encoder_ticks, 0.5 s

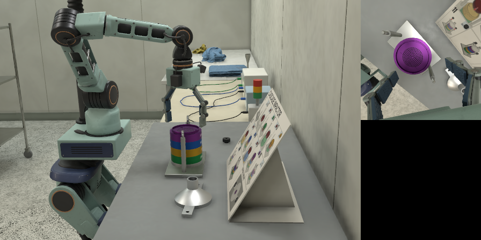R joints 101 43 100 113 -43 79 -50, 365 -193 1027, 1 0 -100, 88 -47 1, 122. Torso joints 304. Base. Camera 501 -1590 1442, -10 95 -28, 99 10 -4
3198,2536,3184,3339,1556,2946,1483,122,304,0,0,2048

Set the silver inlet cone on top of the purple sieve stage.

3153,2597,3091,3136,1497,3040,1326,122,304,0,0,2048
